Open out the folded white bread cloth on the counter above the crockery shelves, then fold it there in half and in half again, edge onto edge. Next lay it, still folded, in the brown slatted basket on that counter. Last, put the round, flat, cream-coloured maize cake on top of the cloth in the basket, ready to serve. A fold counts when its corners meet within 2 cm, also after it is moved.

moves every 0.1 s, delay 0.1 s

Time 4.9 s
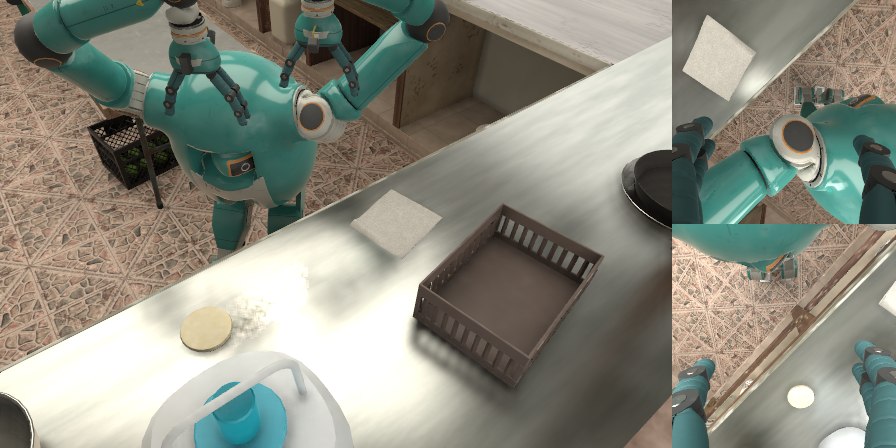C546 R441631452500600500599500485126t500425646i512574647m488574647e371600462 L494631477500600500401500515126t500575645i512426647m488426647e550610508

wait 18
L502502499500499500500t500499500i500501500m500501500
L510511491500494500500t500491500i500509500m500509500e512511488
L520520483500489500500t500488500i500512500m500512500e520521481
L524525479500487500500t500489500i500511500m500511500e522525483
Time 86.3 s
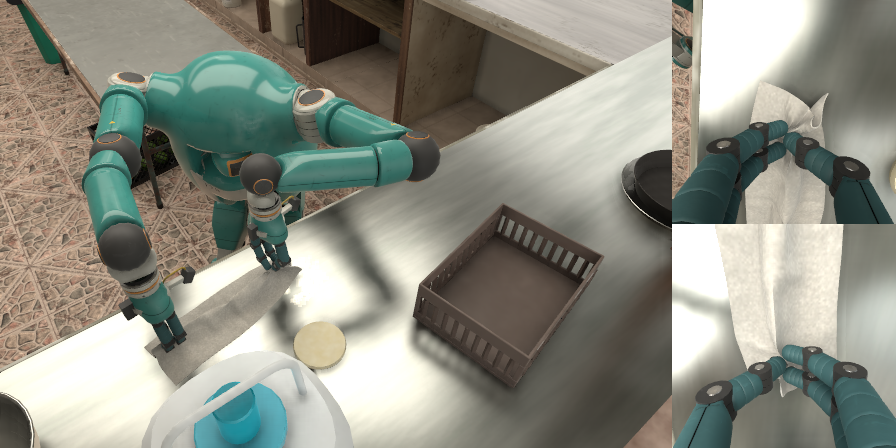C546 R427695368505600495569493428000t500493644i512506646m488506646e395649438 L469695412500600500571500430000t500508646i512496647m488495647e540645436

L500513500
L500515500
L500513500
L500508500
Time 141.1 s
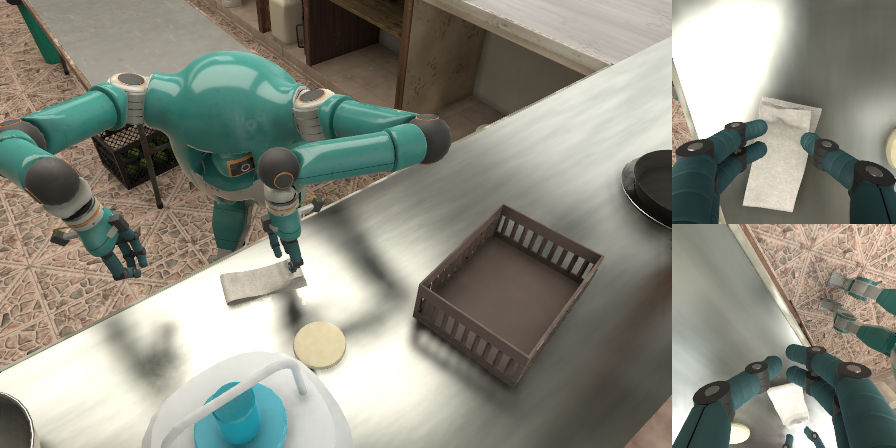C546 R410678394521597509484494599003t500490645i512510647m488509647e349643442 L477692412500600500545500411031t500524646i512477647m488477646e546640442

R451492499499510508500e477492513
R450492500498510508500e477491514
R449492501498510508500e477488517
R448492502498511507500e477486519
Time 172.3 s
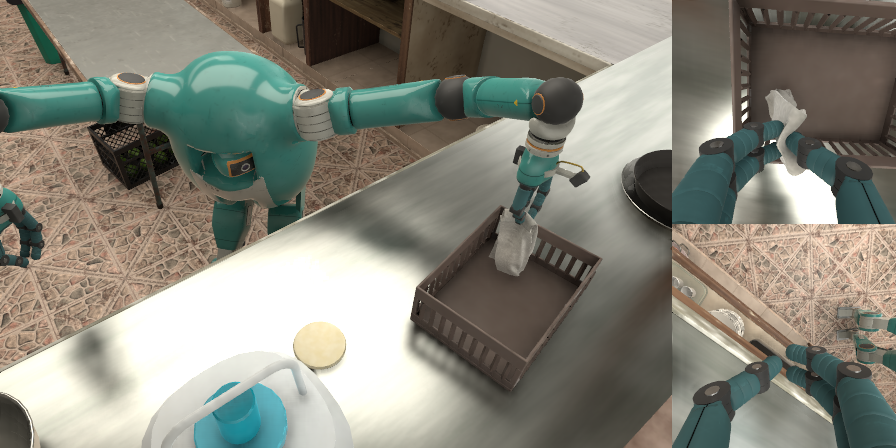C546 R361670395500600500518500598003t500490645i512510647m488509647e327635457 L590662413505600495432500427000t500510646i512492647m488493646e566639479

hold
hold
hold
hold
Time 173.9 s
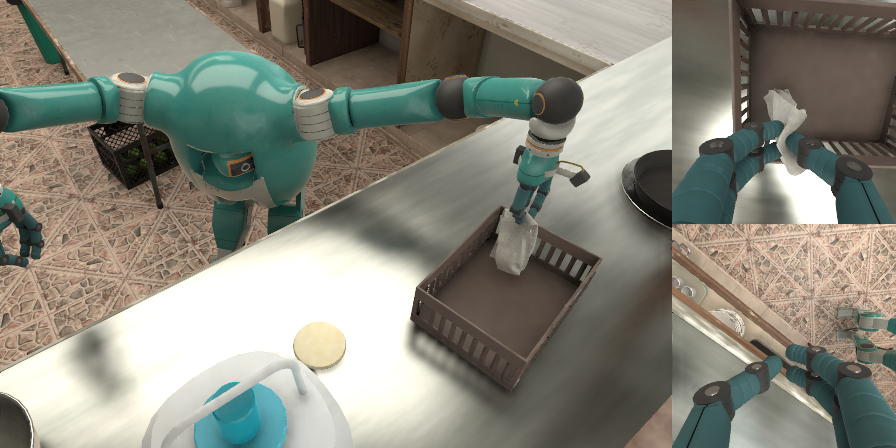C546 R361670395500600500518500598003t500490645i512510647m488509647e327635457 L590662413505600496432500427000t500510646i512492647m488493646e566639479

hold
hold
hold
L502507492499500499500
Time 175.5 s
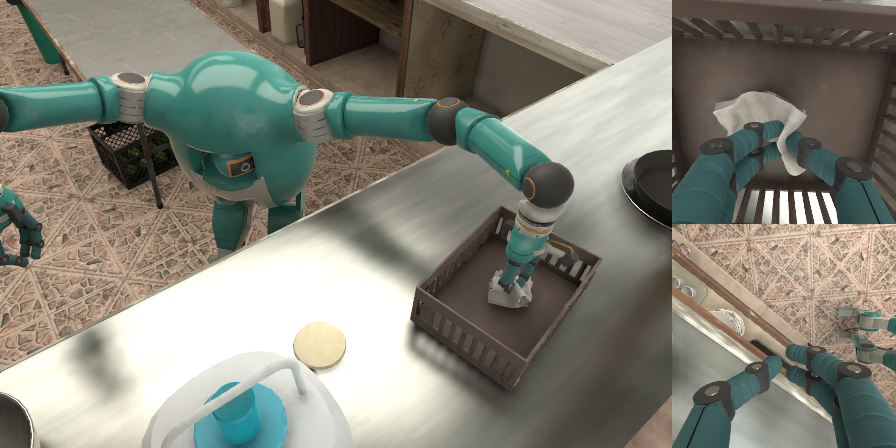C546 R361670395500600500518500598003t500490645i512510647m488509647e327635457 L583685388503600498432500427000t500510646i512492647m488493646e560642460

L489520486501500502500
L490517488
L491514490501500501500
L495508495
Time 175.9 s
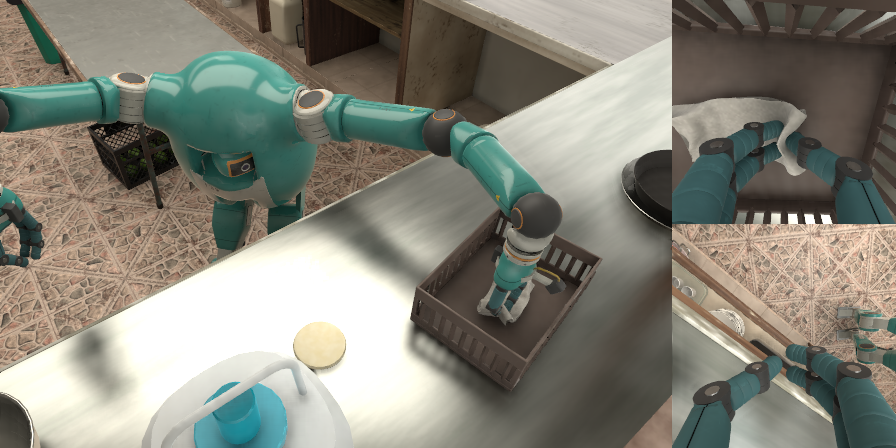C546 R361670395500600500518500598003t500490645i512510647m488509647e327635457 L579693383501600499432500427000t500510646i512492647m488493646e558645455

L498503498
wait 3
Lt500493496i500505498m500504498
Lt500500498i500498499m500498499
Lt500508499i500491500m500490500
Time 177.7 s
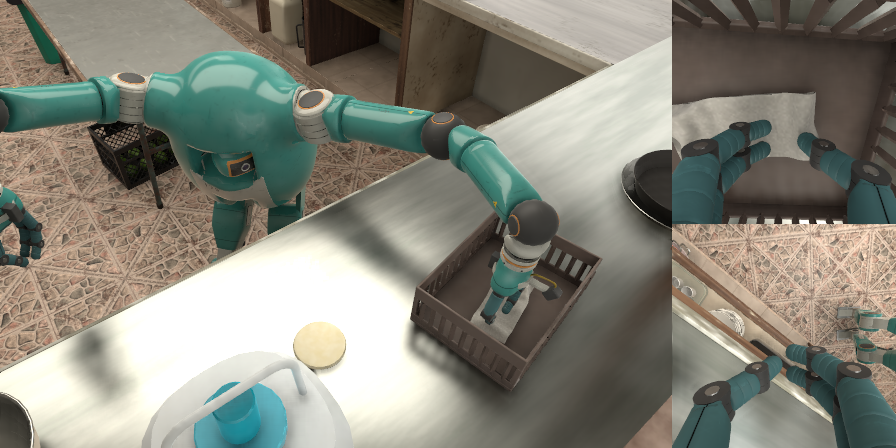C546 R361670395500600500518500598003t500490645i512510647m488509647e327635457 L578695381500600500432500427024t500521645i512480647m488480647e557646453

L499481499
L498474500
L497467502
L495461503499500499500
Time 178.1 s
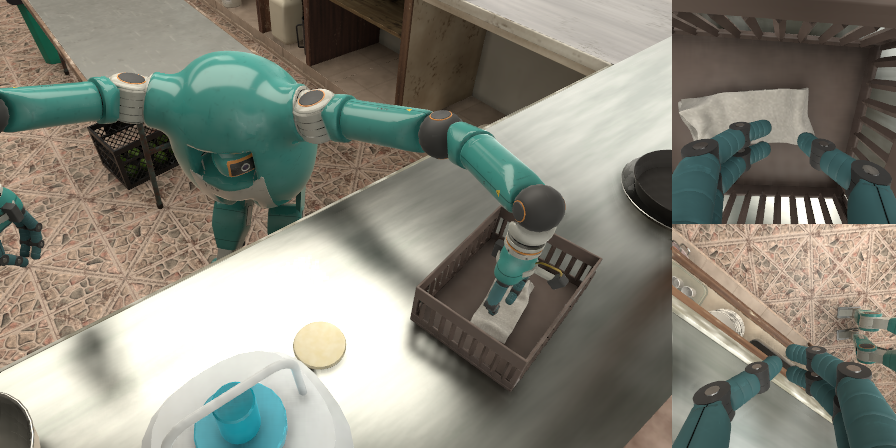C546 R361670395500600500518500598003t500490645i512510647m488509647e327635457 L577685381500600500432500427024t500521645i512480647m488480647e555644452

L491460501498501498500
L486461497497502496500
L487471495497502497500
L493486497
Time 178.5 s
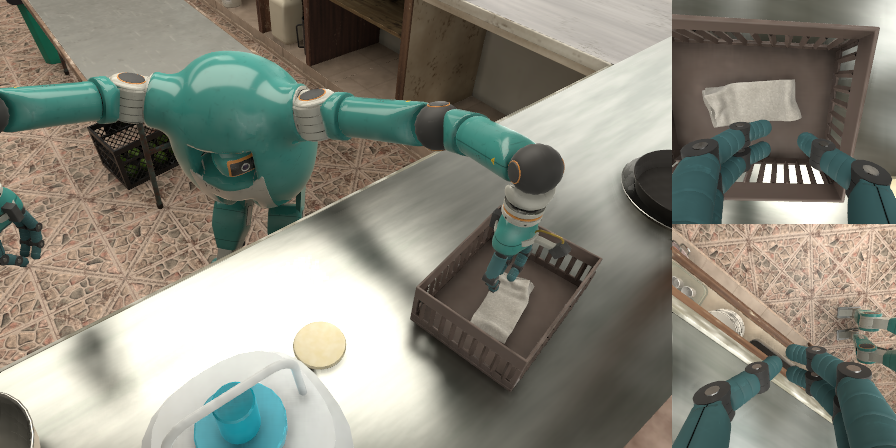C546 R361670395500600500518500598003t500490645i512510647m488509647e327635457 L573668381504600496430500428024t500521645i512480647m488480647e552638451

hold
hold
hold
L490501497499500499500t500508500i500491500m500492500
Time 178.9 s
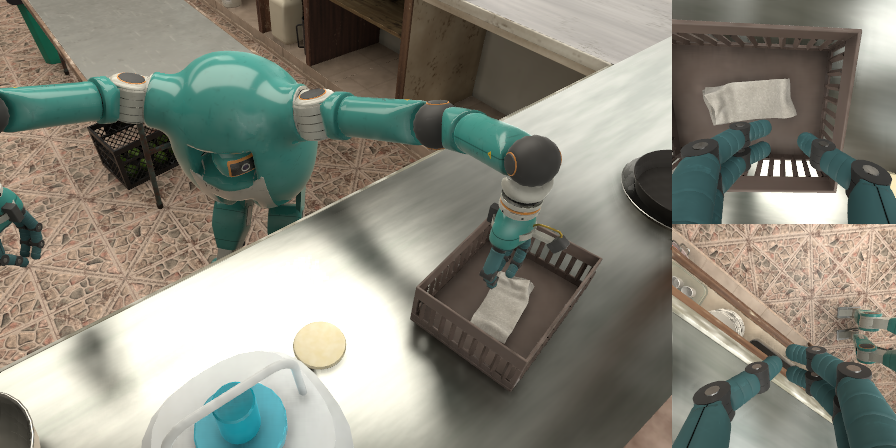C546 R362670395500600500518500598003t500490645i512510647m488509647e327635457 L572666380504600495430499429024t500521645i512480647m488480647e552637450

L480500493t500517500i500483500m500483500
L477500492t500523500i500476500m500476500
L477500491499500500500t500526500i500474500m500473500
L478501492t500526500i500473500m500473500
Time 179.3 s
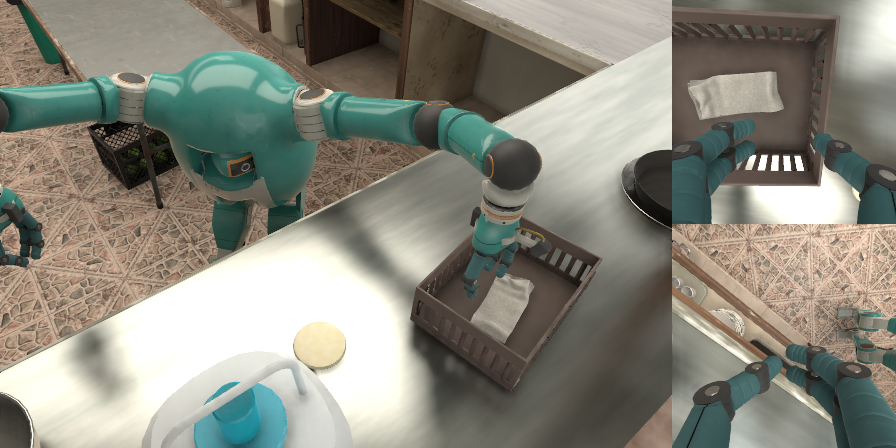C546 R361670395500600500518500598003t500490645i512510647m488509647e327635457 L564666377505600494430499429062t500541646i512461647m488461647e551637450

L477500492t500522500i500477500m500477500e495497496
L476500492i500484499m500484499e494496494
L476501492t500510499
L477502492501501501500
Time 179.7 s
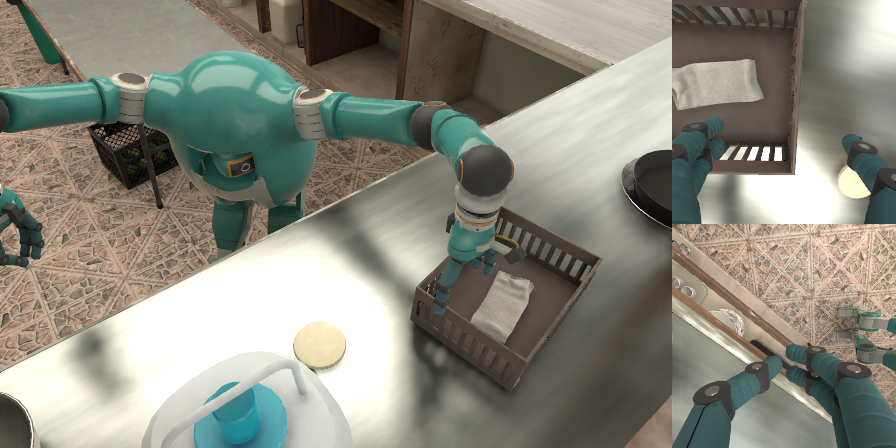C546 R361670395500600500518500598003t500490645i512510647m488509647e327635457 L553666374505600493430499429114t500566646i512435647m488434647e550636448

L477503491i500498500
L477502491501501501500t500501500
L476502492t500499500
L477503494500501501500t500499500
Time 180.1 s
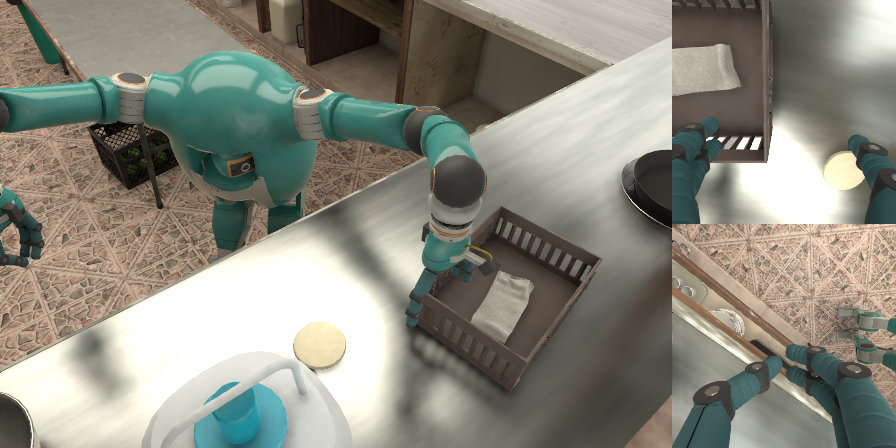C546 R361670395500600500518500598003t500490645i512510647m488509647e327635457 L544667371504600494429499430121t500570645i512432647m488432647e546636444

L477504494500501501500
L478504495501501501500
L478504496501502501500
L478504497
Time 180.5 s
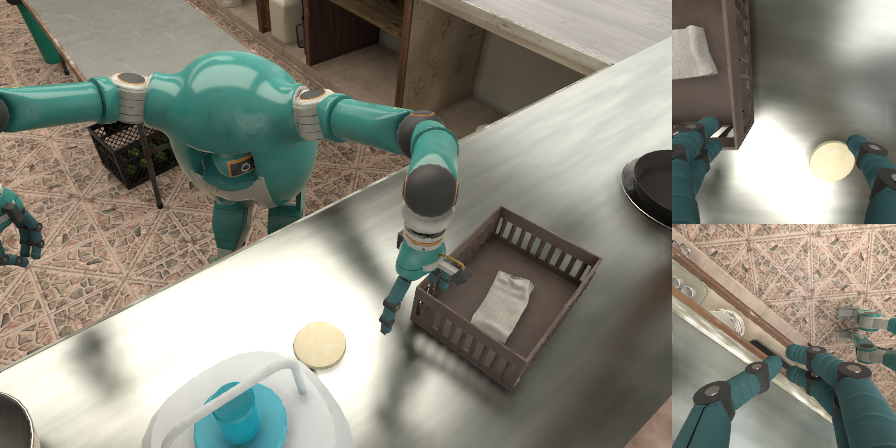C546 R361670395500600500518500598003t500490645i512510647m488509647e327635457 L533669368503600495428499431120t500569645i512432647m488432647e543637441

L479504498
L479506499501500501500
L479508499501501501500
L479509499
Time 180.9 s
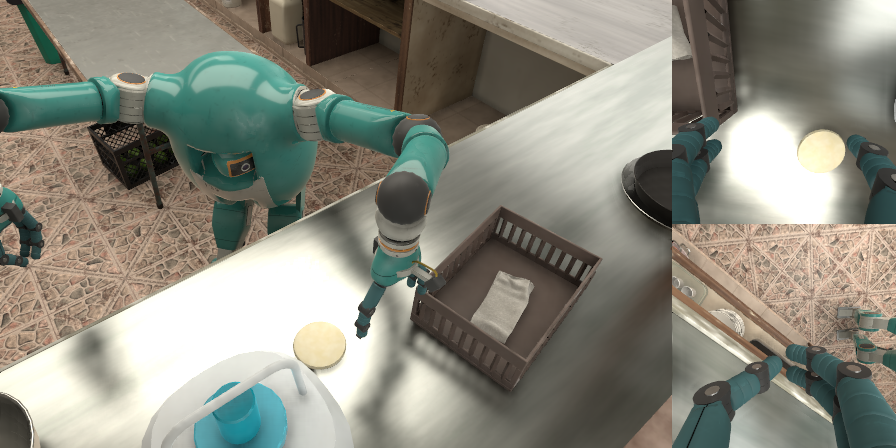C546 R361670395500600500518500598003t500490645i512510647m488509647e327635457 L523672367502600496427498432120t500569645i512432647m488432647e541638439

L480510499501501501500
L480511500
L480512500
L480513499501501500500
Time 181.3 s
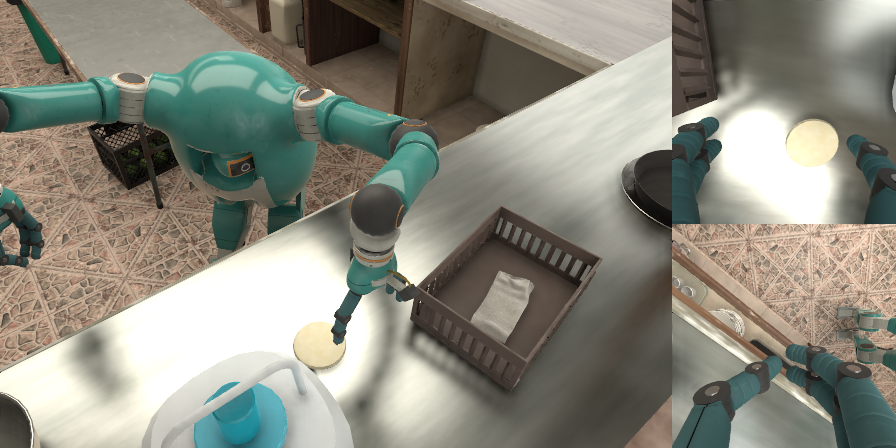C546 R361670395500600500518500598003t500490645i512510647m488509647e327635457 L514676367501600497426499432120t500569645i512432647m488432647e539639437

L480515500e496502497
L480516500
L481516501501500501500
L481518501
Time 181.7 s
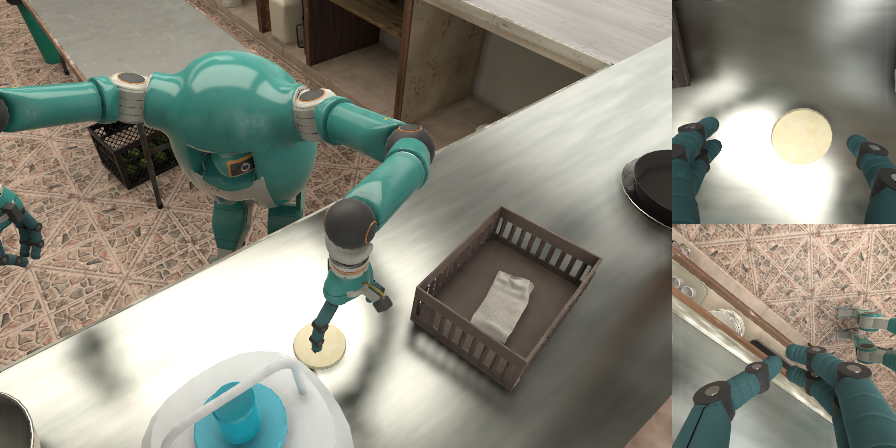C546 R361670395500600500518500598003t500490645i512510647m488509647e327635457 L505683367501600498426499433120t500569645i512432647m488432647e537641435

L481518501501501500500
L481518501501501500500
L483517502
L489511502
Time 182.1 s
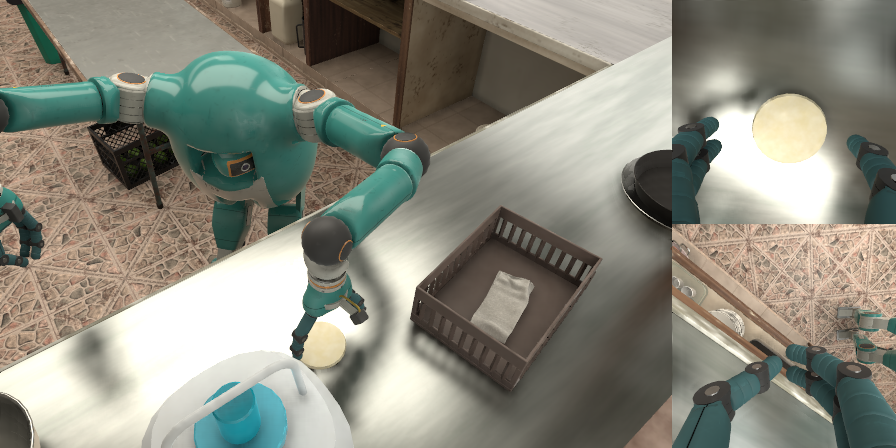C546 R361670395500600500518500598003t500490645i512510647m488509647e327635457 L497691368500600500425500434120t500569645i512432647m488432647e535644432

hold
hold
L501499500501500500500
hold
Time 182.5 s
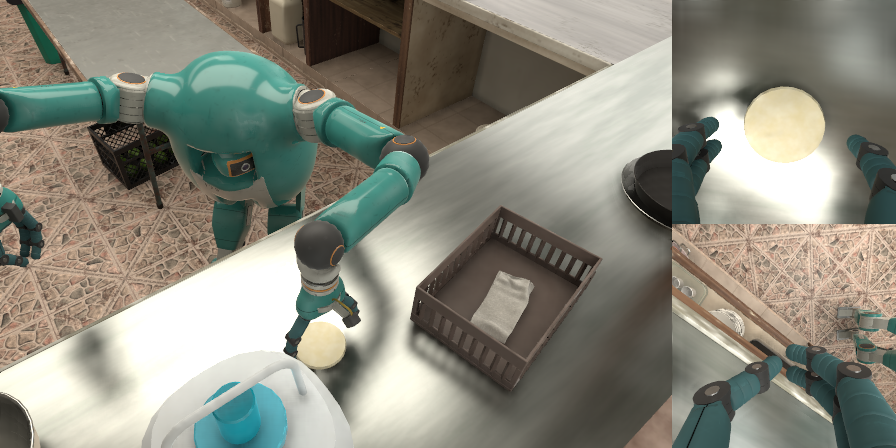C546 R361670395500600500518500598003t500490645i512510647m488509647e327635457 L495693368500600500425500434120t500569645i512432647m488432647e534645432

hold
L500510499500500499500
L499520499501500498500
L499524500502500498500
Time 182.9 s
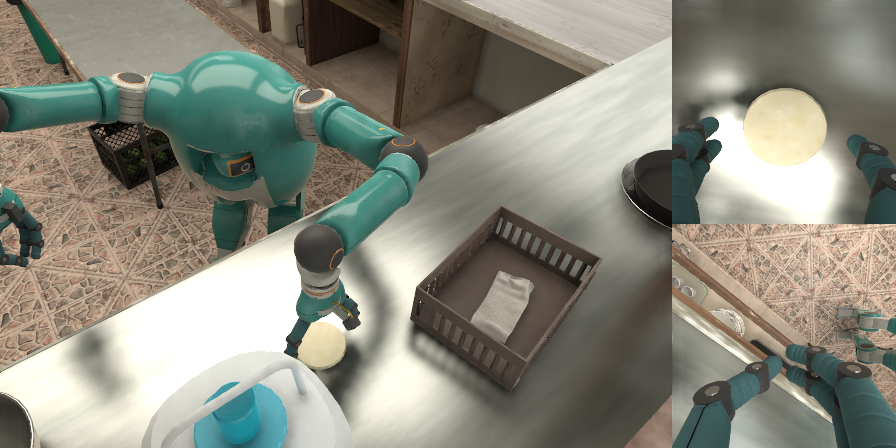C546 R361670395500600500518500598003t500490645i512510647m488509647e327635457 L495696368501600501425501434120t500569645i512432647m488432647e534645431

L499521500502500498500
L500513500
hold
hold
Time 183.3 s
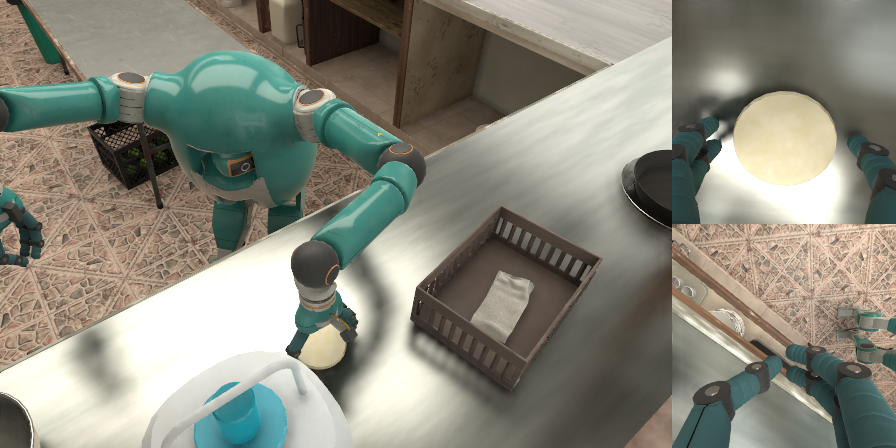C546 R361670395500600500518500598003t500490645i512510647m488509647e327635457 L495702368503600502425503434121t500570645i512432647m488432647e533648430

hold
Lt500491501i500508500m500508500
Lt500487501i500512500m500512500
Li500511500m500511500
Lt500489501i500511500m500511500
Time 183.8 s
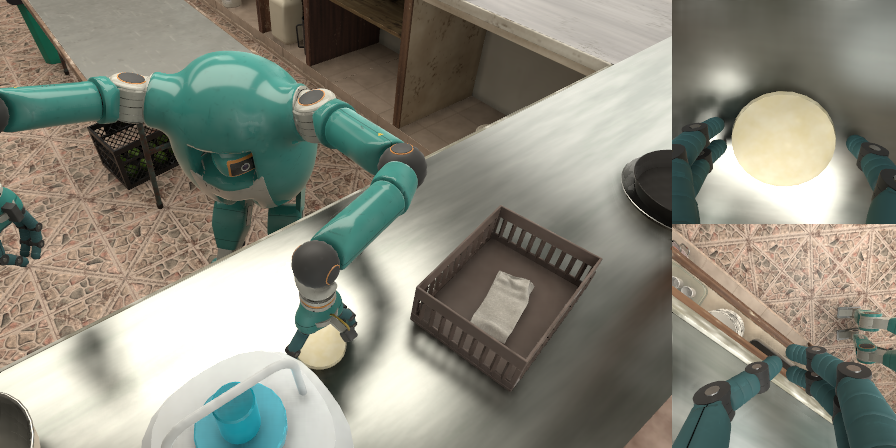C546 R361670395500600500518500598003t500490645i512510647m488509647e327635457 L495702368502600501425503434111t500567645i512439647m488439647e534648430

Lt500491501i500511500m500511500
Lt500491501i500504500m500501500
Lt500493501i500504500m500497500
Lt500497501i500502500m500503500
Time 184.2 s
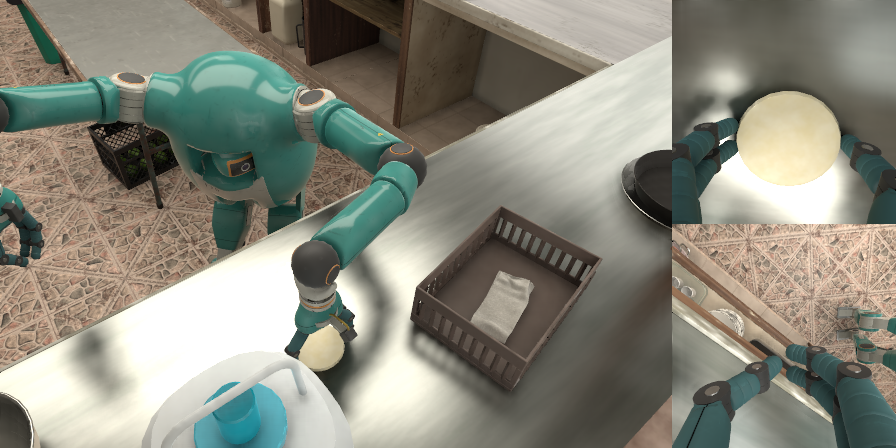C546 R361670395500600500518500598003t500490645i512510647m488509647e327635457 L495702368502600501425502434095t500561645i512450647m488449647e534648430

Lt500493501i500506500m500508500
Lt500488502i500509500m500511500
Lt500487502
Lt500483501i500511500m500511500
hold
Lm500511500
hold
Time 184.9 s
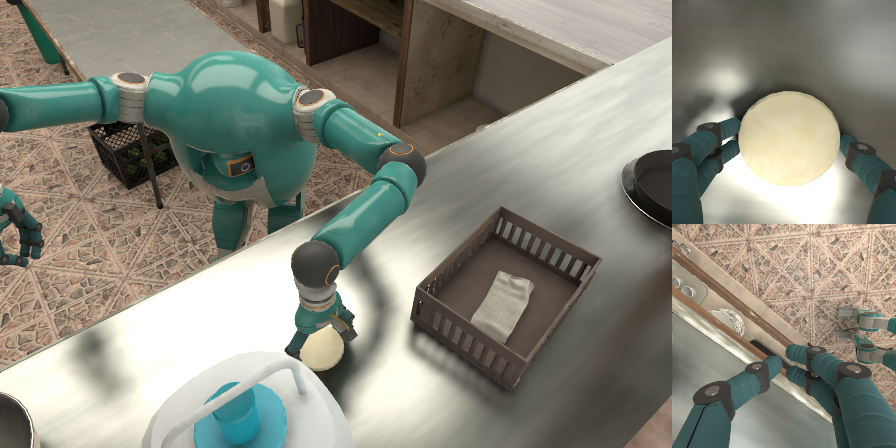C546 R361670395500600500518500598003t500490645i512510647m488509647e327635457 L495702368502600502425503434090t500559645i512453647m488452647e534648430

L501502500
L501500500
L502496501
L501491501
L500484500
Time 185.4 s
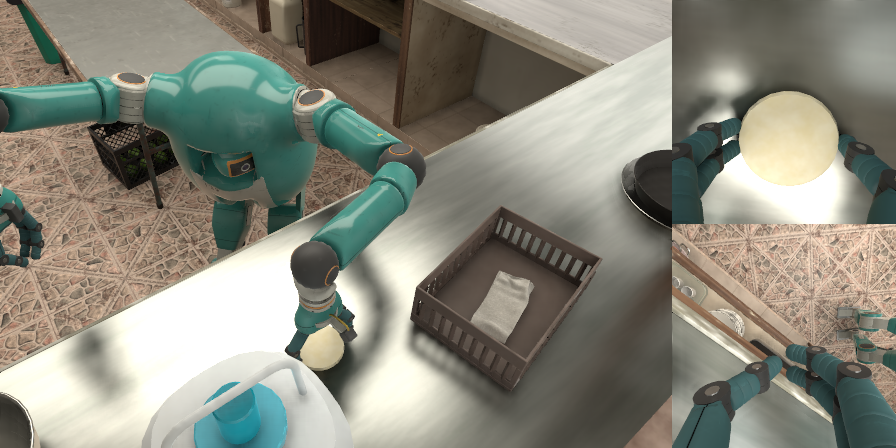C546 R361670395500600500518500598003t500490645i512510647m488509647e327635457 L495702368503600502425504434089t500558645i512453647m488452647e533648430

L499478500
L500480500
L500490500
L500498500
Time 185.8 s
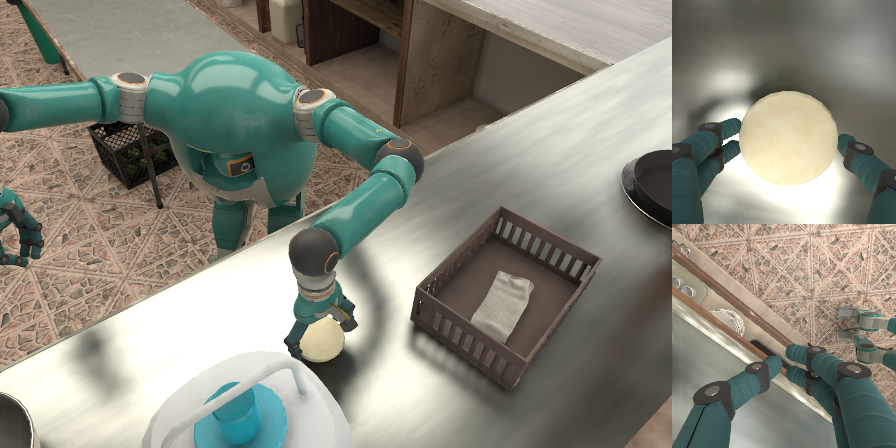C546 R361670395500600500518500598003t500490645i512510647m488509647e327635457 L495694368504600503425504434088t500558645i512453647m488452647e532645430

hold
hold
L506482500499503500500
L513465500498507500500
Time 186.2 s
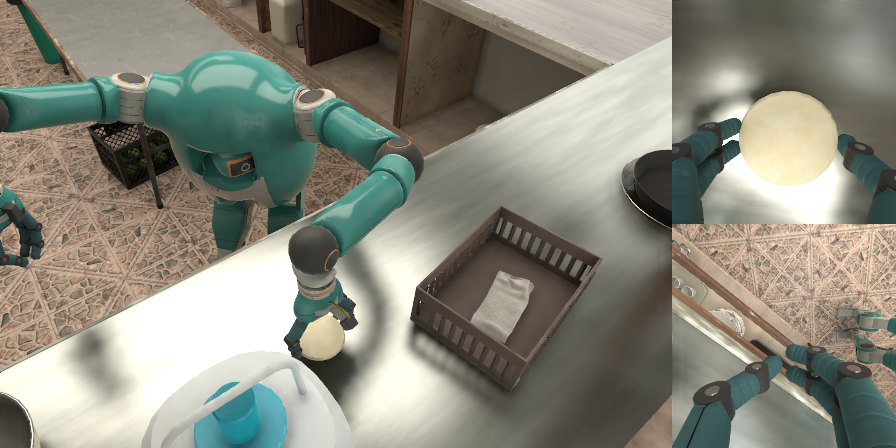C546 R361670395500600500518500598003t500490645i512510647m488509647e327635457 L495693368504600503425505434088t500558645i512453647m488452647e532645430

L519461500498509499500
L522466500499509499500
L524472500499510499500
L527478501499511499500e507489509
